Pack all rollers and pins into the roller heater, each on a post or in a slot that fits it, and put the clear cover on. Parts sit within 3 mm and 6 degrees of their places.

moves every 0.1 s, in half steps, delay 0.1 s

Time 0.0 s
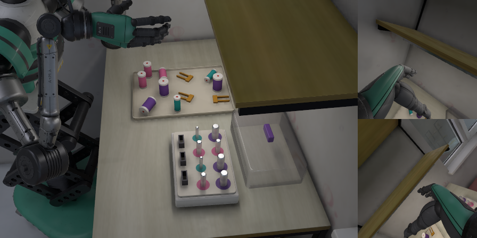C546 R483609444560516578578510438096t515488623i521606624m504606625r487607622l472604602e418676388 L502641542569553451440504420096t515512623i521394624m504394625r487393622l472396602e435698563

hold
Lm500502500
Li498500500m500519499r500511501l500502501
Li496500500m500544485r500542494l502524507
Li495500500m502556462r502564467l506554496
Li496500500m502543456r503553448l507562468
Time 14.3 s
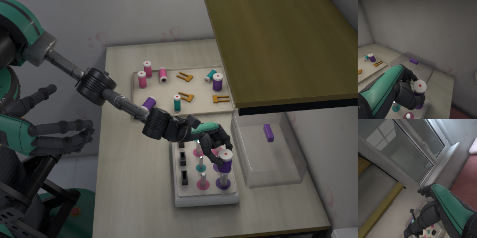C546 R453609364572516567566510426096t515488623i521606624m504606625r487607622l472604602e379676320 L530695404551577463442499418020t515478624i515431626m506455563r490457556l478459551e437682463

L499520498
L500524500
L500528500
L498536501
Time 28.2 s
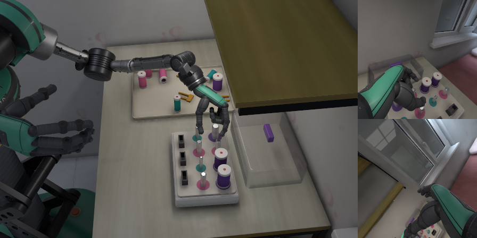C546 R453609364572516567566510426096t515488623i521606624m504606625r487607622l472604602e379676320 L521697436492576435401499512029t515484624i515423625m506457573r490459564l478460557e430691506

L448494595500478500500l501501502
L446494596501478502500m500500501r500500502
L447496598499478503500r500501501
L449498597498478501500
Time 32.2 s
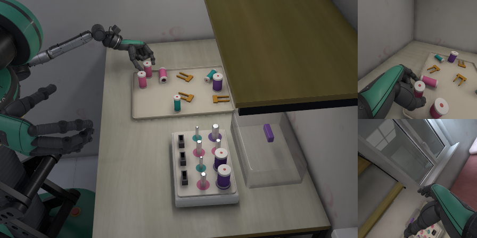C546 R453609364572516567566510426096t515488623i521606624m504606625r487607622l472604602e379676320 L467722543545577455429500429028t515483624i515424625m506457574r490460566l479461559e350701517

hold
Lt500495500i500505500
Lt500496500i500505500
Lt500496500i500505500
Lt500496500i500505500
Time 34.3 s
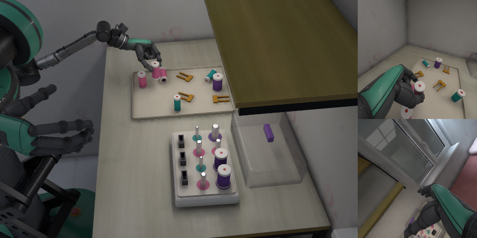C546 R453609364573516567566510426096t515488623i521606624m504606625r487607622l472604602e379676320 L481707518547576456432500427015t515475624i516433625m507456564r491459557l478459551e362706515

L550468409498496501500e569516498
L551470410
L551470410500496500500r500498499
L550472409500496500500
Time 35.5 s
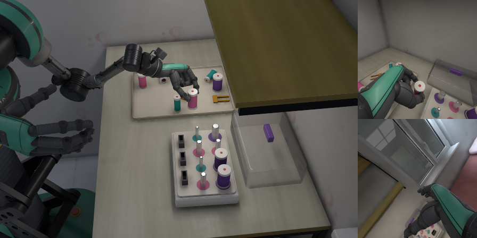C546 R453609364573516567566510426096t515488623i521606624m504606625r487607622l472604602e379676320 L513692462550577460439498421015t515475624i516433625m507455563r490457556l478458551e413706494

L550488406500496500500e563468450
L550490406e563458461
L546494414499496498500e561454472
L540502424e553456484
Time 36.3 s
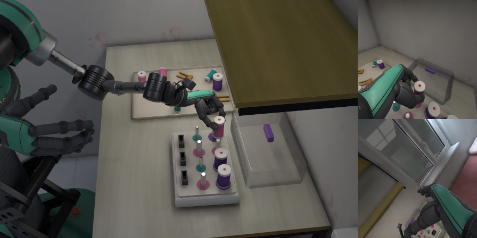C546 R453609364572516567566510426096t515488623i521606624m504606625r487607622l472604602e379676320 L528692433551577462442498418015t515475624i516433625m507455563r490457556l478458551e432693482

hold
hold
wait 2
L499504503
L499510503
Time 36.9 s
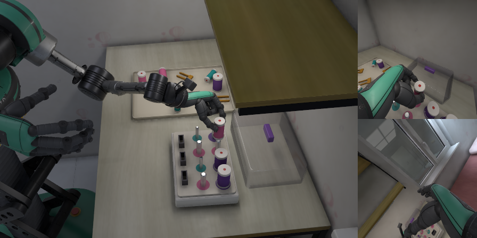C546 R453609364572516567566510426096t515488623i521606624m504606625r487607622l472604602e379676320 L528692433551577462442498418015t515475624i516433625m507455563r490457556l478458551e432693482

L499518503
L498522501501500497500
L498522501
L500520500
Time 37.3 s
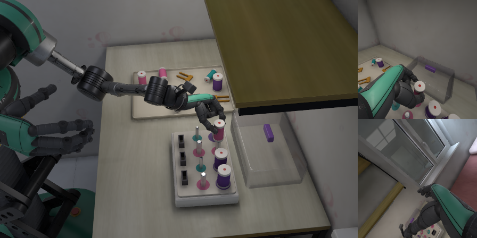C546 R453609364572516567566510426096t515488623i521606624m504606625r487607622l472604602e379676320 L528697434552577462442499418015t515475624i516433625m507455563r490457556l478458551e430695483

L500524500
L499530498
L497536499
L500538500
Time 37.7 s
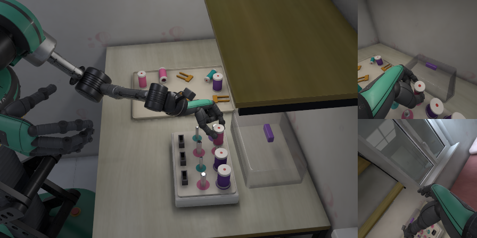C546 R453609364572516567566510426096t515488623i521606624m504606625r487607622l472604602e379676320 L528702433552576462442499418015t515475624i516433625m507455563r490457556l478458551e428697484

L500538500
L498530501
L498520501
L498512501
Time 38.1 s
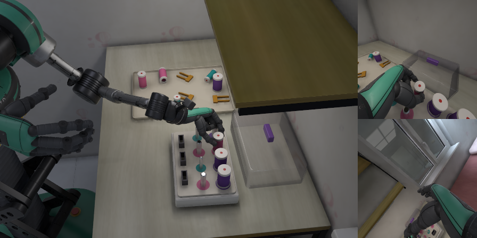C546 R453609364572516567566510426096t515488623i521606624m504606625r487607622l472604602e379676320 L528709433552576462442499418015t515475624i516433625m507455563r490457556l478458551e426699484

L498506501
hold
hold
L500502500
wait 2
Lt500494499i501506499
L500500500t500501500i500501500
L500498500i500499500
L500496500t500502500i500498500
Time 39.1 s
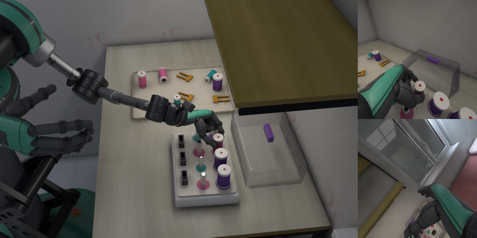C546 R453609364572516567566510426096t515488623i521606624m504606625r487607622l472604602e379676320 L528710433552576462442499418017t516476624i516432625m507455563r490457556l478458551e426699484

L500488500t500502500i500498500e507494503
L499476503t500502500i500497500e509492504
L495460508t500504500i500496500m500501504r500502504l500501501e508492505
L491450515i499496500m500502507l501502505e506494510
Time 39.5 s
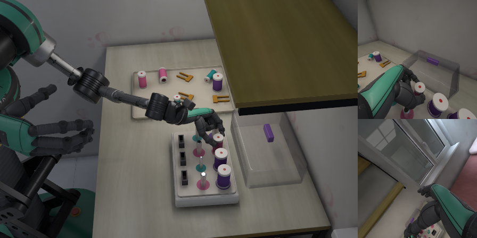C546 R453609364572516567566510426096t515488623i521606624m504606625r487607622l472604602e379676320 L528707434552577462442499418020t516478624i516430625m507455563r490457556l478458551e427698485

L478452537498500497500t499502500m500501509r500502507l500501504
L466464560r500501505l500501503
L456478578497500495500i500499500m500499504r500501504l500500502
L451486589496500493500m500499503r500500502
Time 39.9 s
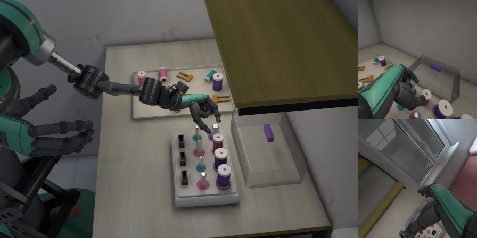C546 R453609364572516567566510426096t515488623i521606624m504606625r487607622l472604602e379676320 L523698443554575461442499418024t515481624i515426625m507457572r490460563l478460555e423700494

L447494593496500493500r500500502l501500502
L447500593495500496500r500500502e433512586
L447508593495500496500l500500502e426504585
L448512595497500495500l500500502e416500582
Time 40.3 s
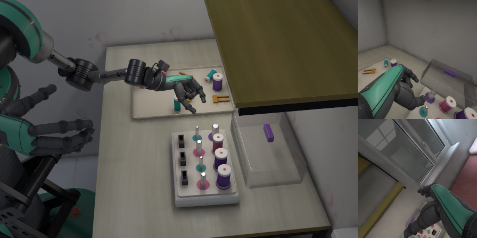C546 R453609364572516567566510426096t515488623i521606624m504606625r487607622l472604602e379676320 L512697463557571459442499418025t515481624i515426625m507456574r490460565l479460558e408703512

L449518592497500495500e407496573
L449524590496500493500e400490566
L453532585496500493500
L457540575497498495500
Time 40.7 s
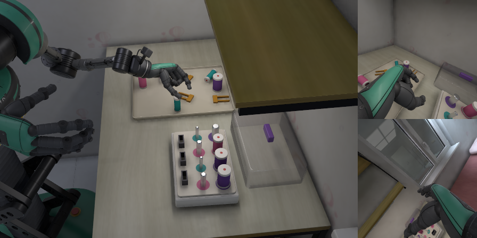C546 R453609364572516567566510426096t515488623i521606624m504606625r487607622l472604602e379676320 L500702485561566456442500419025t515481624i515426625m507456574r490460566l479460559e387701527

L467546558498498497500
L478546537
L490538518500500500500
L498526504
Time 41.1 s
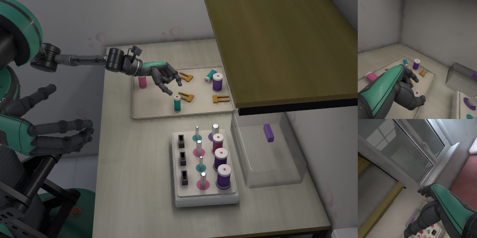C546 R453609364572516567566510426096t515488623i521606624m504606625r487607622l472604602e379676320 L495710494562565456442500418025t515481624i515426625m507456574r490460566l479460559e374700529

L500514500
hold
hold
hold
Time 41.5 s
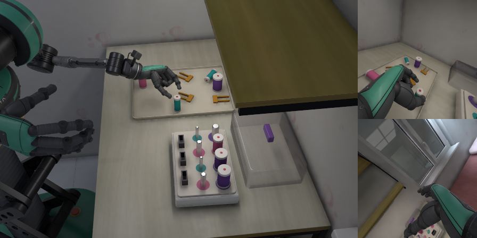C546 R453609364572516567566510426096t515488623i521606624m504606625r487607622l472604602e379676320 L495713494562565456442500418025t515481624i515426625m507456574r490460566l479460559e374701528

hold
L505510497
L510522494
L509532495e502506492
L506536499e498504492
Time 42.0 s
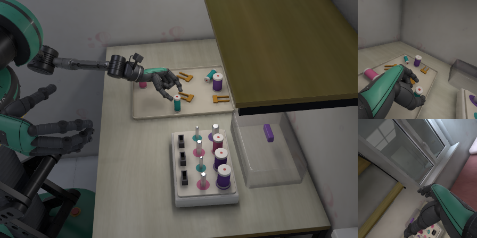C546 R453609364572516567566510426096t515488623i521606624m504606625r487607622l472604602e379676320 L496717493562565456443500418025t515481624i515426625m507456574r490460566l479460559e374702527

L503530498e496504493
L502520499e496504493
L500512500e496504498
Le497502499
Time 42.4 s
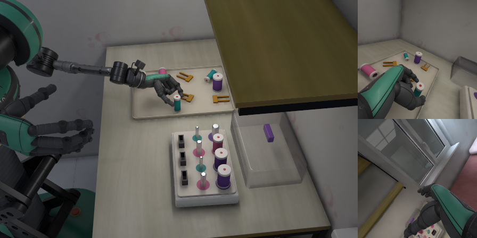C546 R453609364572516567566510426096t515488623i521606624m504606625r487607622l472604602e379676320 L497722493562565456443500418025t515481624i515426625m507456574r490460566l479460559e374702525

hold
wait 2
Lt500497500i500503500
Lt500495500i500505500
Lt500495500i500505500
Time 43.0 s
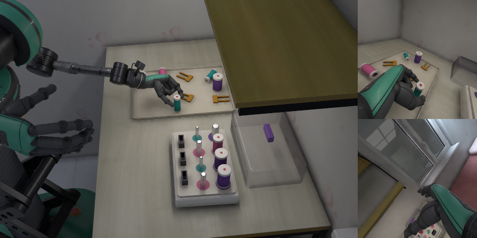C546 R453609364572516567566510426096t515488623i521606624m504606625r487607622l472604602e379676320 L497722493562565456443500418023t515480624i515427625m507456574r490460566l479460559e374702525

Lt500496500i500505500
Lt500496500i500505500
Lt500496500i500505500
Lt500496500i500505500
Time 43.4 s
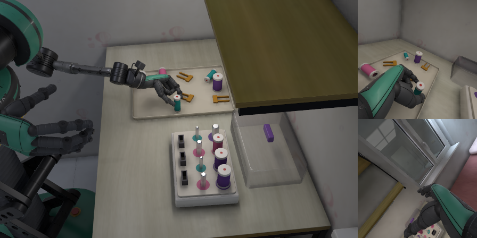C546 R453609364572516567566510426096t515488623i521606624m504606625r487607622l472604602e379676320 L497722493562565456443500418015t515474624i515433626m507456574r490460566l479460559e374702525

Lt500496500i500506500
Lt500499500i500502500
Lt500495499i501506498m499500499r500500499
Lt501490497i502509496m500500497r500500497l500500498
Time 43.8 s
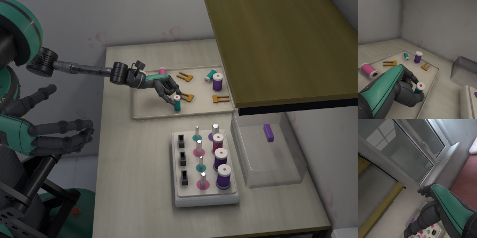C546 R453609364572516567566510426096t515488623i521606624m504606625r487607622l472604602e379676320 L497722493562565456443500418012t515473625i515436626m507456574r490460566l479460559e374702525

Lt501488496i502511496l501500497
L500498500m500500497r500500497
L500490500t501488497i501511497m500500497r500500497l501499498
L499478498m500500497r500500497l500500498
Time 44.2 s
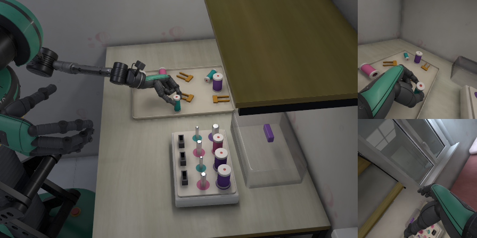C546 R453609364572516567566510426096t515488623i521606624m504606625r487607622l472604602e379676320 L497722493562565456443500418010t515471624i516437625m507456571r490460562l479460557e374702525

L503460489m500500497r500500497l500500498
L506444475499498498500e529500501
L512432455t501489497m500500497r500499497l500499498
L515426437500500500500
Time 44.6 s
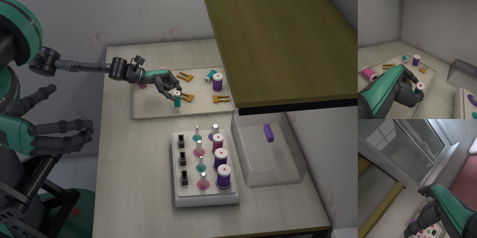C546 R453609364572516567566510426096t515488623i521606624m504606625r487607622l472604602e379676320 L497712490563564456443500418010t515471624i515436625m507456568r490460559l479460554e380703525

L519426423
L522430416m500500497r499499498l500499498e588512460
L523438411e590508452
L523448407e586504438
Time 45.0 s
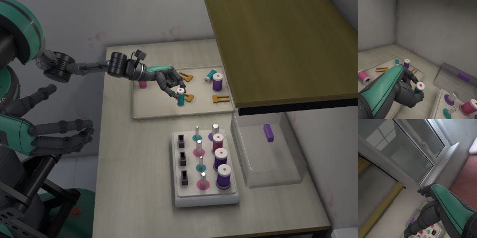C546 R453609364573516567566510426096t515488623i521606624m504606625r487607622l472604602e379676320 L502697473563565456443500418010t515471624i515436625m507456565r490459557l478459552e398706516

L523458399498502501500m500499499r500498499e580502428
L524466397e574498422
L524476394e563494419
L526486393e553488418
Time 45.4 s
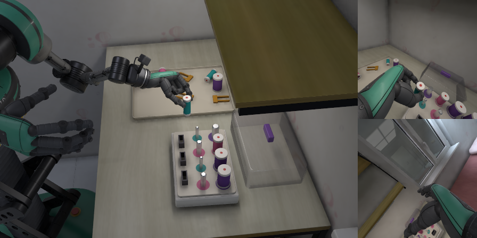C546 R453609364573516567566510426096t515488623i521606624m504606625r487607622l472604602e379676320 L507689451562565456443499418010t515471624i515436625m507455563r490457556l478458551e414705499

L525494391e544486419
L523502395e539482425
L522512405e538476447
L519518420e541470471
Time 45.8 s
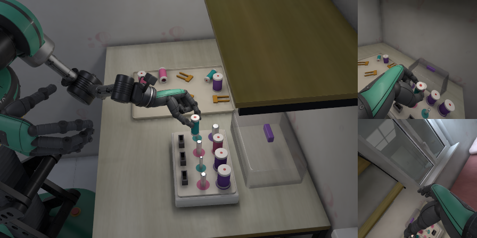C546 R453609364573516567566510426096t515488623i521606624m504606625r487607622l472604602e379676320 L512688428562565455443498418010t515471624i515436625m507455563r490457556l478458551e423701484

L511520449e530478488
L506516475e516488500
L502508492
L500502500
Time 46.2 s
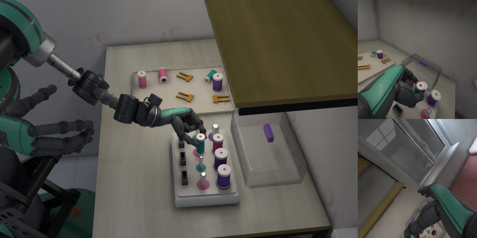C546 R453609364572516567566510426096t515488623i521606624m504606625r487607622l472604602e379676320 L515692417562565455443498418010t515471624i515436625m507455563r490457556l478458551e427698482

hold
hold
hold
L501504502
L501510502
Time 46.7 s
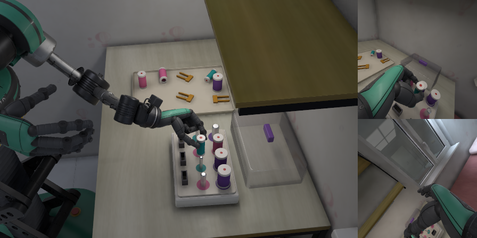C546 R453609364572516567566510426096t515488623i521606624m504606625r487607622l472604602e379676320 L514692418562565455442498418010t515471624i515436625m507455563r490457556l478458551e427698482

L501518502503500501500
L500520500
L500520500
L500522500
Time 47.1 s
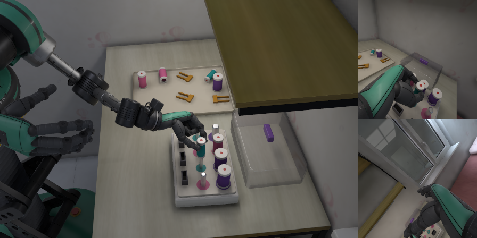C546 R453609364572516567566510426096t515488623i521606624m504606625r487607622l472604602e379676320 L515696418561566456442499418010t515471624i515436625m507455563r490457556l478458551e426699483

L500526500
L498530501
L498534501
L500538500
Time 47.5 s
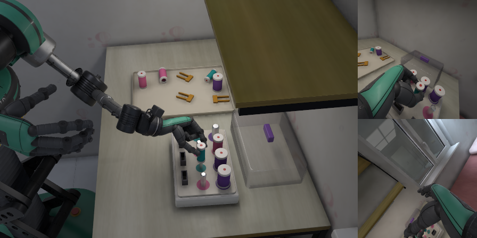C546 R453609364572516567566510426096t515488623i521606624m504606625r487607622l472604602e379676320 L515702418561565456442499418010t515471624i515436625m507455563r490457556l478458551e424701484

L500538500e494504509
L500530500
L500520500
L498514501
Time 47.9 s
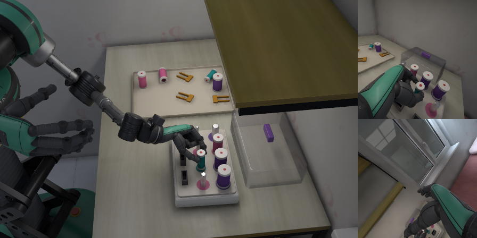C546 R453609364572516567566510426096t515488623i521606624m504606625r487607622l472604602e379676320 L515710418562565456443499418010t515471624i515436625m507455563r490457556l478458551e422701485

hold
hold
Lt499489497i502512497
hold
hold
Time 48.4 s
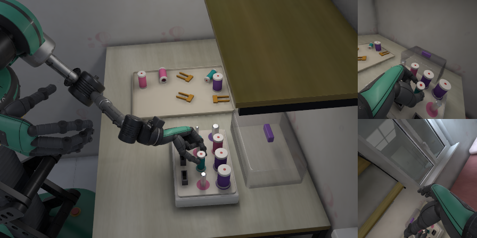C546 R453609364572516567566510426096t515488623i521606624m504606625r487607622l472604602e379676320 L515710418562565456443499418011t516471624i516436625m507455563r490457556l478458551e422702485

Lt499495499i500506499
L500502500t501500500i499500500
L500500500t500501500i500499500
L500498500t500502500i500498500
L500488500t499502500i500498500
L498476501t500503500i500497500
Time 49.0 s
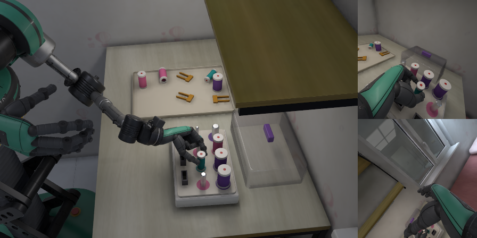C546 R453609364572516567566510426096t515488623i521606624m504606625r487607622l472604602e379676320 L515709418561566456442499418014t516474624i515434626m507455563r490457556l478458551e422702485

L500460507t499508500i500491500m500501504r500501504l501502502
L503452520t499509500i500490500m500500506l501502503
L505456546499502498500m500500506r500502507l501502506
L506468571499504498500m499500506e498498562
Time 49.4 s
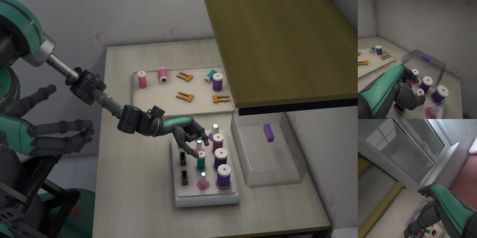C546 R453609364572516567566510426096t515488623i521606624m504606625r487607622l472604602e379676320 L515700425561565455442499419028t515482624i515424626m507455569r490459561l479461556e423701487

L506480595499504498500m499501505r500500504e489496582
L506488606499504498500m500501504r500500502l500500502e477496589
L501490609499504498500r500500502l500500502e469494591
L497494610499504498500e462490591
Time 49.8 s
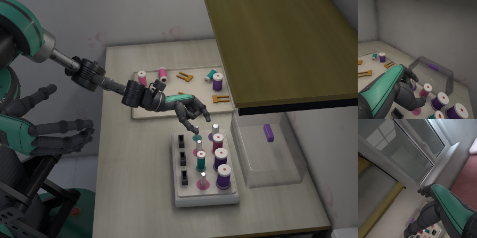C546 R453609364572516567566510426096t515488623i521606624m504606625r487607622l472604602e379676320 L516697447561564453439499421028t515483624i515423626m506456574r490459565l479461559e419700506

L491496608499504498500m500500501e454484594
L485496610497504499500r500501501
L477498608497504499500
L469500606499504498500
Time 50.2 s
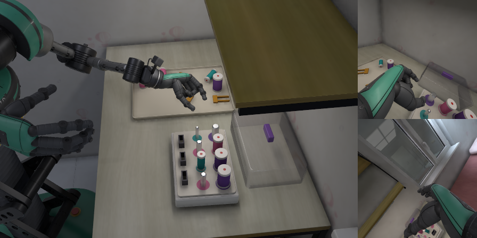C546 R453609364572516567566510426096t515488623i521606624m504606625r487607622l472604602e379676320 L513697468560562450437499423028t515483624i515423626m506456574r490460566l479461559e408695526

L459502602499504498500
L452504597499504498500
L444506593499504498500
L439508589499504498500
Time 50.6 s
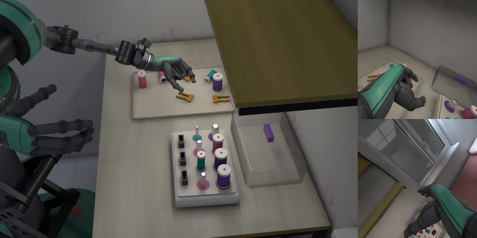C546 R453609364572516567566510426096t515488623i521606624m504606625r487607622l472604602e379676320 L501697491559561447434499425028t515483624i515423626m506456574r490460566l479461559e389687542

L433512586497504499500
L426514583497504499500
L422514580499502498500e379470497
L420516577499502498500e383458492
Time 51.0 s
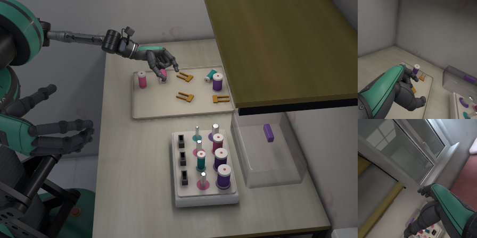C546 R453609364572516567566510426096t515488623i521606624m504606625r487607622l472604602e379676320 L488700506558560445432499427028t515483624i515423626m506456574r490460566l479461559e363681544

L418518573499504498500
L417520572499504498500e397450476
L420522568499502498500e407456467
L425526562499502498500e426454470
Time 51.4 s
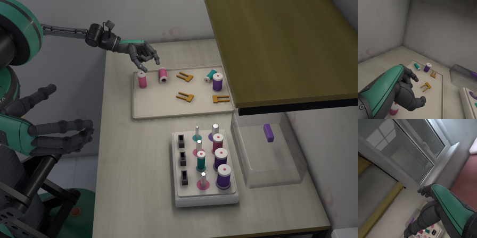C546 R453609364572516567566510426096t515488623i521606624m504606625r487607622l472604602e379676320 L470704522558558443430500429028t515483624i515423626m506456574r490460566l479461559e340671539

L444532546499502498500e451462481
L462538530e475476490
L482536516e490494495
L495526503e498506497
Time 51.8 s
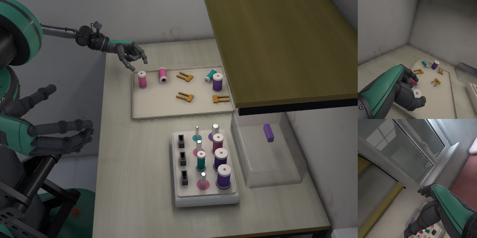C546 R453609364572516567566510426096t515488623i521606624m504606625r487607622l472604602e379676320 L461711529558558442429500430028t515483624i515423626m506456574r490460566l479461559e333665536

L499514498e504514495
hold
hold
hold
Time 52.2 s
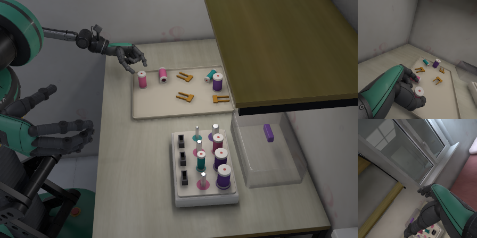C546 R453609364572516567566510426096t515488623i521606624m504606625r487607622l472604602e379676320 L461712529557558442429500430028t515483624i515423626m506456574r490460566l479461559e333667535

L500500500
hold
hold
L505510497
L510520494e508532490
